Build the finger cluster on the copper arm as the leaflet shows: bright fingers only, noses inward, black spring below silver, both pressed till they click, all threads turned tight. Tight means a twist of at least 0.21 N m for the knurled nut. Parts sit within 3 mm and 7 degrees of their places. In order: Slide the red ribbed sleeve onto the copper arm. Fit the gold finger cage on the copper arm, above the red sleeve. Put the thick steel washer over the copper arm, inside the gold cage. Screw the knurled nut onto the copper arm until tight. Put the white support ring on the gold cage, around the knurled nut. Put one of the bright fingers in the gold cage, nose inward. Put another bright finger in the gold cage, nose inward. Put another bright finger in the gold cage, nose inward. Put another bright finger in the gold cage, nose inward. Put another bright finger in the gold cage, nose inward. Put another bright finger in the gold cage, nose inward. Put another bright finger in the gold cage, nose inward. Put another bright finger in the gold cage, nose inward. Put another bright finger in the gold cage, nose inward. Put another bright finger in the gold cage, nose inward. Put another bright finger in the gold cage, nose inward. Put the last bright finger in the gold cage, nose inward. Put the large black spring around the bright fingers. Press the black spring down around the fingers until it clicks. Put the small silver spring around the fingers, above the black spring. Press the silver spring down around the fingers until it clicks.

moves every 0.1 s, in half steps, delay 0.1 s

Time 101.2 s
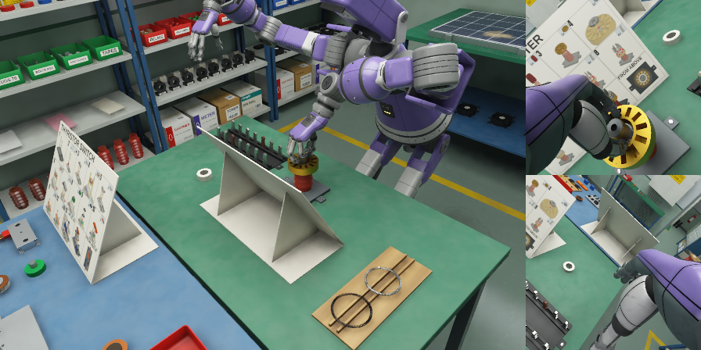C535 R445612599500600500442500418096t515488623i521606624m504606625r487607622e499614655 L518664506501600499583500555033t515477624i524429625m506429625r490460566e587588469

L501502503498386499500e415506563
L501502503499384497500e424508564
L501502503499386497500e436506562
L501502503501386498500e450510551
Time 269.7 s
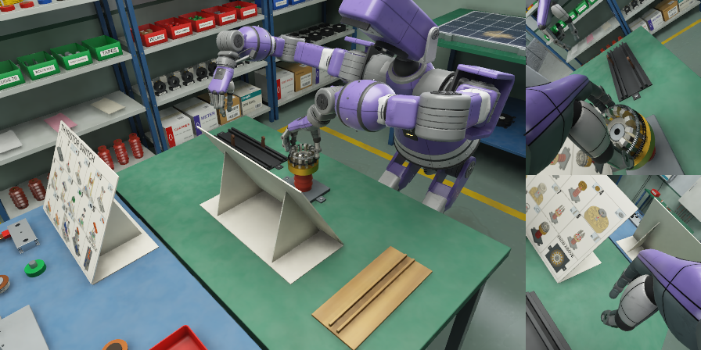C535 R459646554500600500458500409011t515529624i515566626m507544574r490540566e517623625 L519660507500600500573500432078t515497625i521405626m504404626r488409621e582598432

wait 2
L501500503t500490500i500506501m500503500r500501500
L500502504t500501500i500501500m500501500r500501500
L499500502499500502500i500499500m500499500r500499500
L499494502t500501500i500498500m500498500r500498500
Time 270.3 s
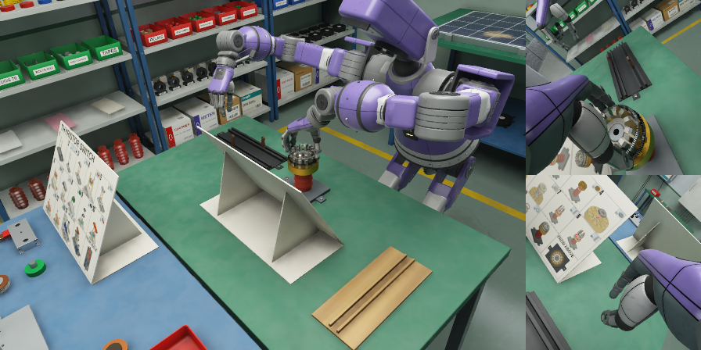C535 R459646554500600500458500409011t515529624i515566626m507544574r490540566e517623625 L519660507500600500573500432079t515499625i521405626m504404626r487409621e582598432

L500482500t501501500i500497500m500497500r500497500
L500472500t500502500i500497500m500497500r500497500
L500480500i500499500m500499500
Lt500503500r500495500
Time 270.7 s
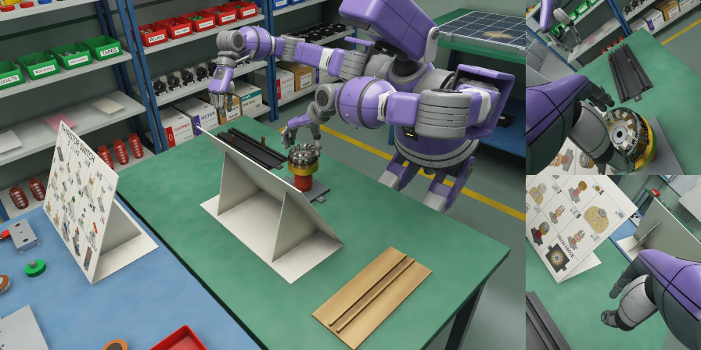C535 R459646554500600500458500409011t515529624i515566626m507544574r490540566e517623625 L519657507499600500573500432085t515501625i521402626m504401626r487406621e582596432

Lt500503500i499500500r500494500
L500500500t500503500i500499500e501492503
hold
Lt500501500
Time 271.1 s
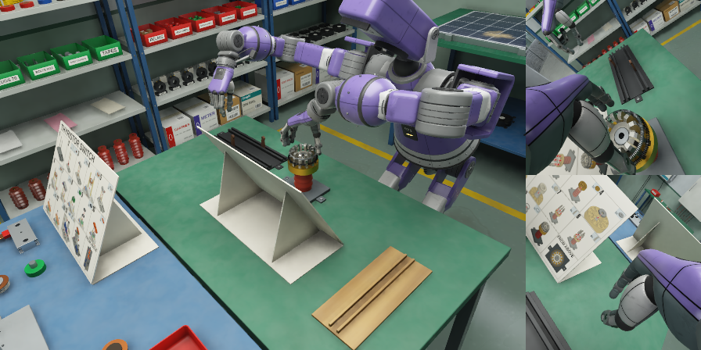C535 R459646554500600500458500409011t515529624i515566626m507544574r490540566e517622625 L519656507499600500573500432089t515505625i521401626m504401626r487400622e583595433

Lt500498500i500502500m500502500r500503500
Lt500492500i500507500m500508500r500509500
Lt500495500i500504500m500500499r500505500
Lt500489501i500505501m500503500r500504500
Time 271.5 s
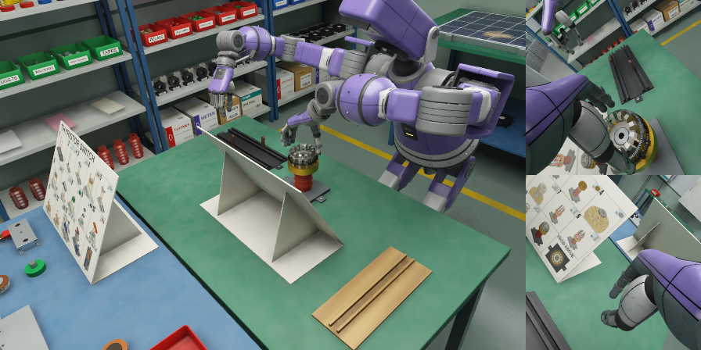C535 R459646554500600500458500409011t515529624i515566626m507544574r490540566e517622625 L519656507500600500573500432080t515501625i521405626m504405626r487406622e583595433

Lt500500499i500500499m500502500r500502500
Lt500497499i500502499m500505500r500505500
Lt500499499i500501499m500505500r500504500
Lt500497500i500502500m500501500
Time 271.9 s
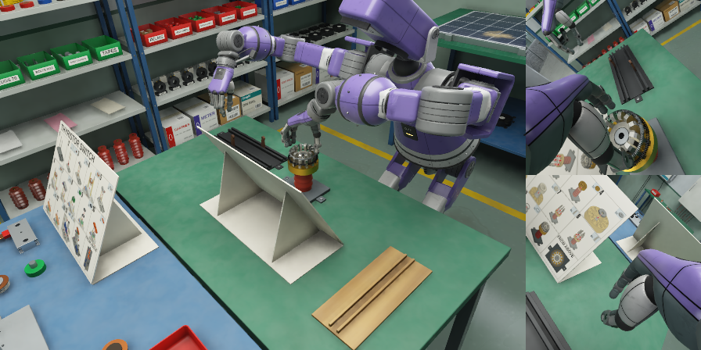C535 R459646554500600500458500409011t515529624i515566626m507544574r490540566e517622625 L519656507500600500573500432074t515497624i521408625m504408625r487410622e583595433

Lt501481500i500511501m500506500
L500506500t500499500i500503500m500502500
L500514500t500503500
L500520500
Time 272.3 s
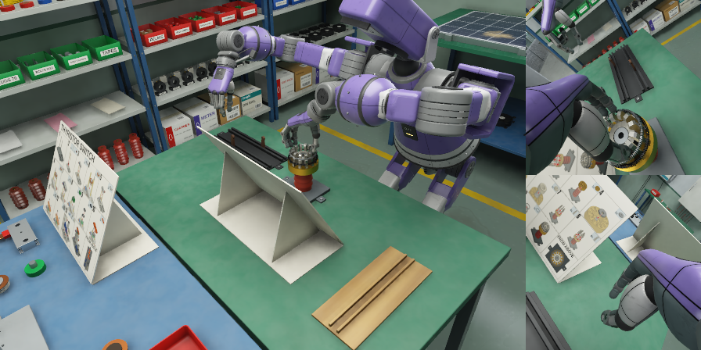C535 R459646554500600500458500409011t515529624i515566626m507544574r490540566e517622625 L519657507499600500573501432062t515489624i521413625m504412625r487411622e582596433

L503522499
L505526496t499506500
L503530495t500507500m500497501
L503530495t500508500
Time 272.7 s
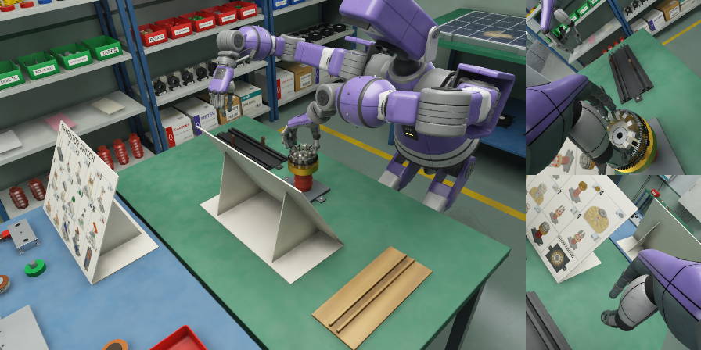C535 R459646554500600500458500409011t515529624i515566626m507544574r490540566e517622625 L519658507499600500573501432063t515490624i521411625m504413625r487411622e582596433

Lt500509500
L503520495m501496502
L502512497t500510500
L504510498t500511500
L504510498t500506500
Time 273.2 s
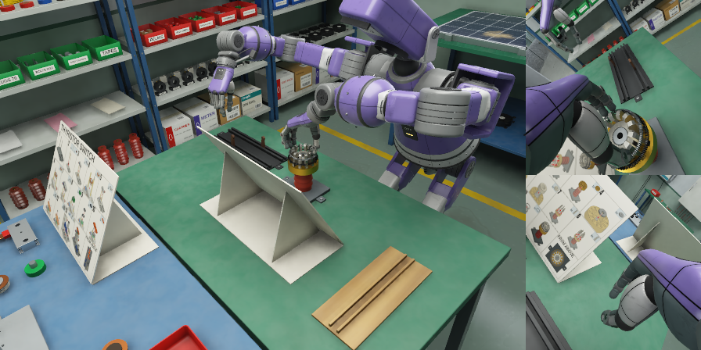C535 R459646554500600500458500409011t515529624i515566626m507544574r490540566e517622625 L519658507499600499573500432067t515494624i521411625m504413625r487411622e582596433

Lt500497500m500496501
Lt500495500
Lt500495500
hold
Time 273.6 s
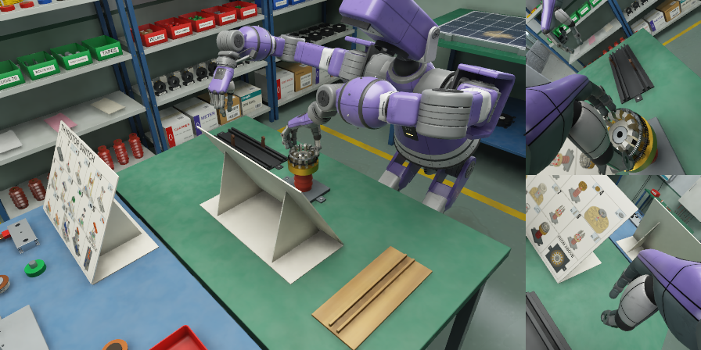C535 R459646554500600500458500409011t515529624i515566626m507544574r490540566e517622625 L519658507498600500573502432071t515497624i521411625m504412625r487411622e583596432

hold
L500502500t500502500i500497500m500494501r500497500
L499496502t500508500i500492500m500487501r500492500
L499496502t500509500i500490500m500483500r500490500
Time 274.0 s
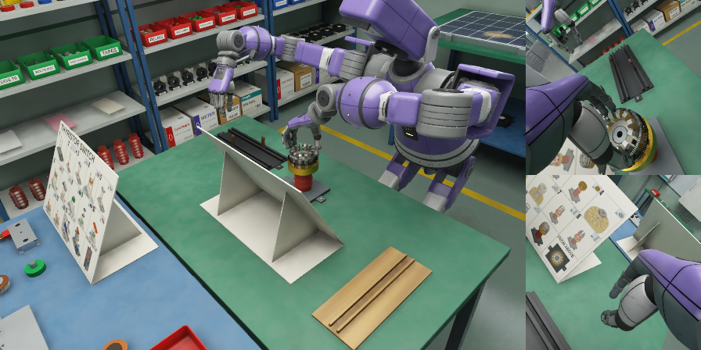C535 R459646554500600500458500409011t515529624i515566626m507544574r490540566e517622625 L519657507499600500573501432076t515498624i521408625m504406626r487408622e583596432

Lt500507500i500493500m500492499
Lm500501499
L500502500
L500508500
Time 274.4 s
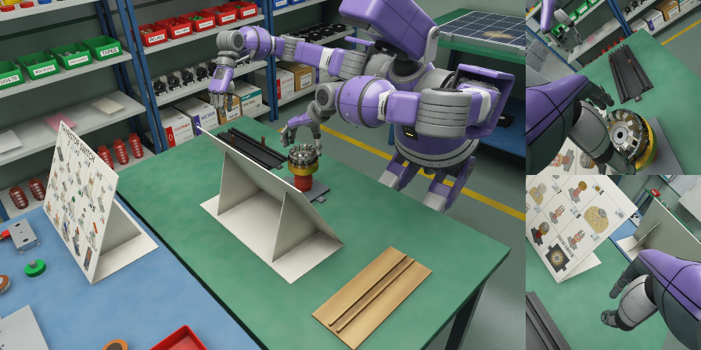C535 R459646554500600500458500409011t515529624i515566626m507544574r490540566e517622625 L519657507499600500573500432090t515505624i521401625m504399625r487401622e582596432

L500514500
L500514500m500501500
L500512500
hold
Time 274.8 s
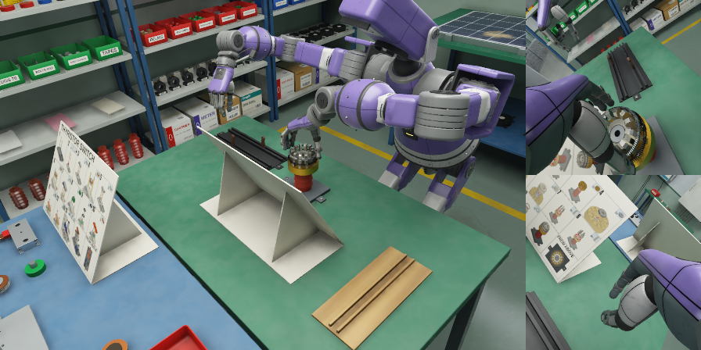C535 R459646554500600500458500409011t515529624i515566626m507544574r490540566e517622625 L519660507500600500573500432089t515505624i521401625m504401625r487401622e582598432

L500502500
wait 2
Lt500495500i500505500m500506500r500505500
hold
Lt500499500i500501500m500501500
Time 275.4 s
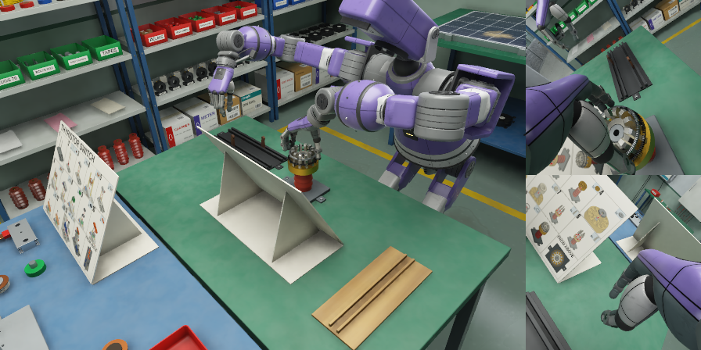C535 R459646554500600500458500409011t515529624i515566626m507544574r490540566e517622625 L519660507500600500573500432084t515503625i521404625m504404625r487403622e582598432

Lt500493501i500503501m500502500r500504500
Lt500485501i500507501m500504500
L500498500t501478501i500511501m500506500
L500496500t501477500i499513501m500508500
L500494500t501477500i499514501m500510500r500502500e502488504
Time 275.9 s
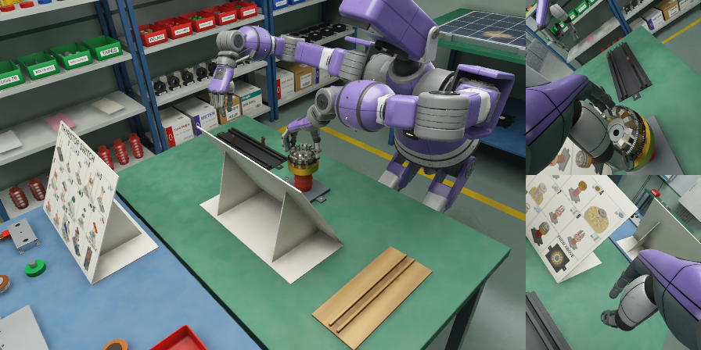C535 R459646554500600500458500409011t515529624i515566626m507544574r490540566e517622625 L519660507500600500573500432078t515499625i521406626m504404625r487408622e582598432

Lt500478500i499513501e502488504
Lt500479500m500509500
hold
Lr500503500
hold
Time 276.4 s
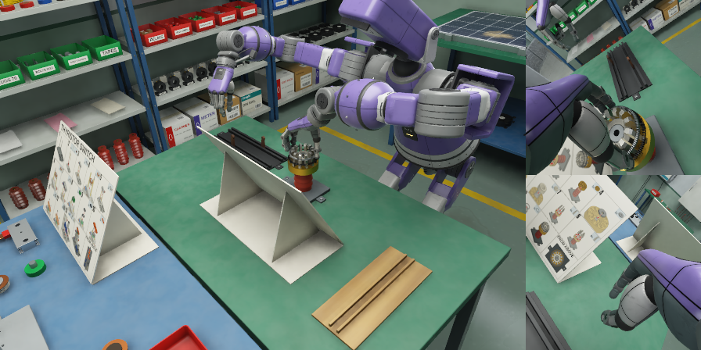C535 R459646554500600500458500409011t515529624i515566626m507544574r490540566e517623625 L519660507500600500573500432078t515499625i521406626m504405625r487409621e582596433

Lt500489500i500506500m500504500r500501500
Lt500499500i500499500m500499500r500499500
L500498500t500501500r500498500
Lt500501500i500498500m500498500r500497500
Lt500502500i500498500m500498500r500497500
L500500500t500502500i500497500m500497500r500497500
L501478498500498500500t500504500m500496500r500496500
L504438493500496500500i500498500r500494500
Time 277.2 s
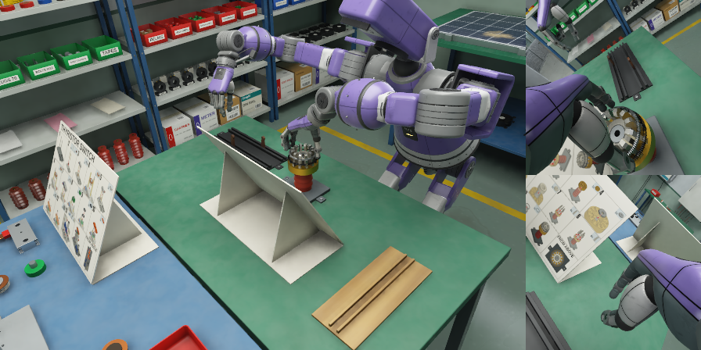C535 R459646554500600500458500409011t515529624i515566626m507544574r490540566e517623625 L519659507499600500573500432084t516502625i521403626m504402625r487406621e582596433

L518420471500488500500t500503500i500498500r500493500
L537428436500476500500t500502500i500498500e575464469
L552456408501466498500t500502500e601472458
L559484393501462498500i500499500
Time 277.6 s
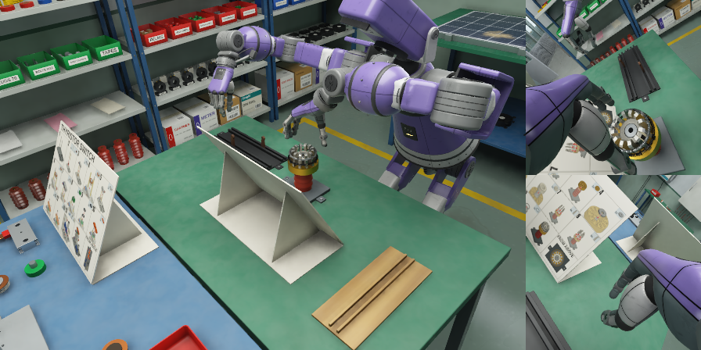C535 R459646554500600500458500409011t515529624i515566626m507544574r490540566e517623625 L525644497499600500582501443092t515506625i521399626m504399625r487398622e598588426

L562502390499460497500e609526449
L563506386498456499500t500501500
L562508388500456500500
L563508386500456500500e615548477
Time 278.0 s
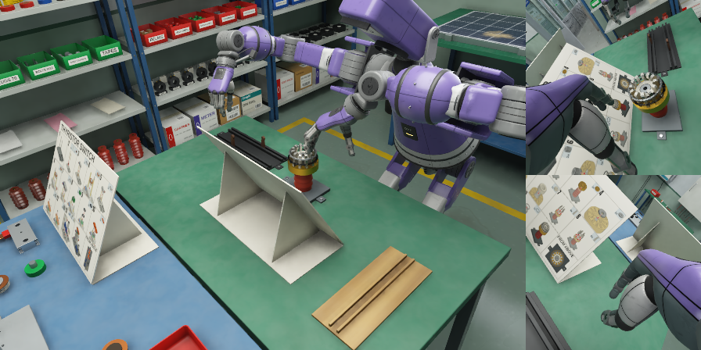C535 R459646554500600500458500409011t515529624i515566626m507544574r490540566e517622625 L538643473499600500596501471094t515508624i521399626m504399625r487398622e624595417

L563508386499456497500
L563508386499456497500
L561508392498460499500
L559508396499464497500
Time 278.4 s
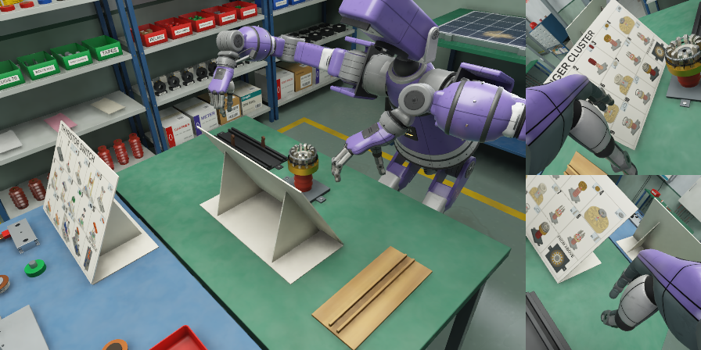C535 R459646554500600500458500409011t515529624i515566626m507544574r490540566e517623625 L550645451499600501600501500094t515508624i521399626m504399625r487398622e642603416

L550506406499470497500
L542504420498478499500
L530504448498486499500
L512502477
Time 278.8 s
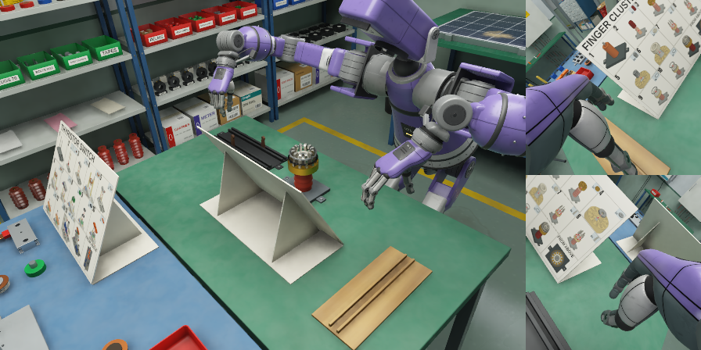C535 R459646554500600500458500409011t515529624i515566626m507544574r490540566e517623625 L562646431499600501597501523094t515508624i521399626m504399625r487398622e658611419

hold
hold
hold
hold
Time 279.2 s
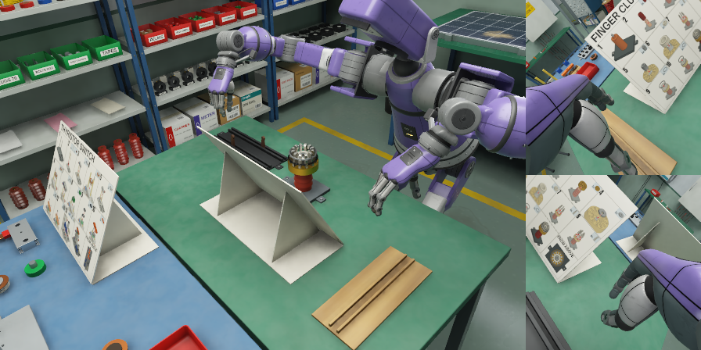C535 R459646554500600500458500409011t515529624i515566626m507544574r490540566e517623625 L563646428500600500597500526094t515508624i521399626m504399625r487398622e660612420

hold
hold
hold
hold
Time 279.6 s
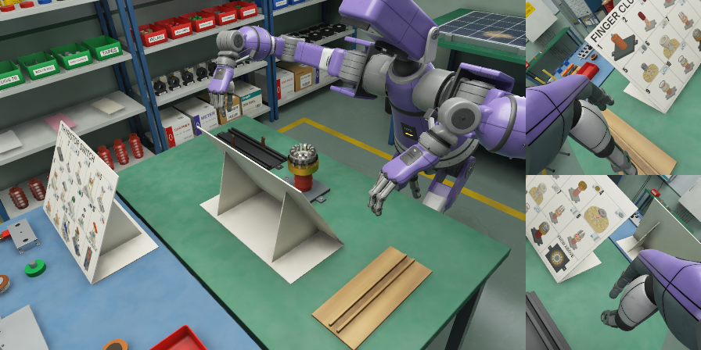C535 R459646554500600500458500409011t515529624i515566626m507544574r490540566e517623625 L563646428500600500597500526094t515508624i521399626m504399625r487398622e660612420

hold
hold
hold
hold
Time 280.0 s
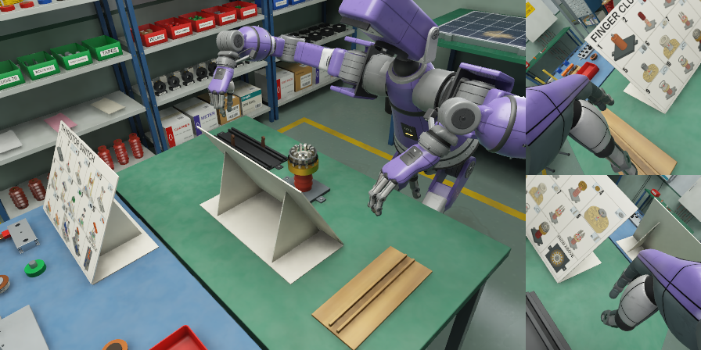C535 R459646554500600500458500409011t515529624i515566626m507544574r490540566e517623625 L563646428500600500597500526094t515508624i521399626m504399625r487398622e660612420

done
